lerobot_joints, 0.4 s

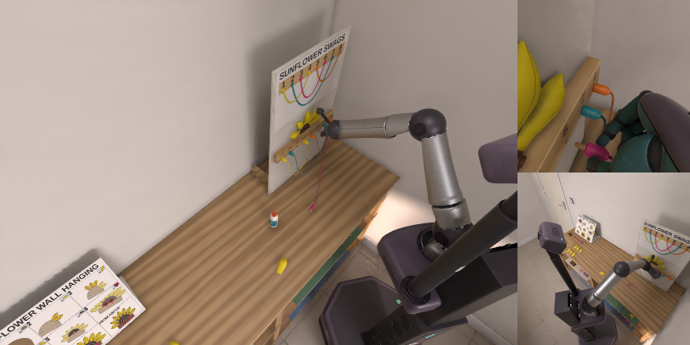R joints -15 45 14 83 107 -44 -38, 691 187 1077, 39 26 -88, 55 -84 0, 4, tips 16 33 124, 16 60 125, 6 44 67, -10 42 61, -21 40 55. Torso joints 802. Base. Camera -260 686 2096, 61 -12 -79, -20 -98 -1
{"j1.pos": -15.4, "j2.pos": 45.5, "j3.pos": 14.5, "j4.pos": 82.8, "j5.pos": 106.6, "j6.pos": -43.8, "j7.pos": -38.0, "grip.pos": 4, "thumb_x.pos": 16.4, "thumb_y.pos": 33.0, "thumb_z.pos": 123.9, "index_x.pos": 15.6, "index_y.pos": 60.5, "index_z.pos": 124.7, "middle_x.pos": 6.3, "middle_y.pos": 43.5, "middle_z.pos": 67.4, "ring_x.pos": -10.0, "ring_y.pos": 41.7, "ring_z.pos": 60.5, "little_x.pos": -21.2, "little_y.pos": 39.8, "little_z.pos": 55.1, "t1.pos": 802.2, "forward.pos": 0.0, "left.pos": 0.0, "turn_left.pos": 0.0}

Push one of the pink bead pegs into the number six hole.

{"j1.pos": -15.1, "j2.pos": 47.5, "j3.pos": 15.5, "j4.pos": 78.9, "j5.pos": 107.9, "j6.pos": -44.9, "j7.pos": -41.6, "grip.pos": 1, "thumb_x.pos": 16.3, "thumb_y.pos": 35.5, "thumb_z.pos": 122.8, "index_x.pos": 15.6, "index_y.pos": 58.4, "index_z.pos": 124.4, "middle_x.pos": 6.2, "middle_y.pos": 43.6, "middle_z.pos": 67.6, "ring_x.pos": -10.1, "ring_y.pos": 41.9, "ring_z.pos": 59.9, "little_x.pos": -21.1, "little_y.pos": 40.3, "little_z.pos": 54.7, "t1.pos": 802.3, "forward.pos": 0.0, "left.pos": 0.0, "turn_left.pos": 0.0}
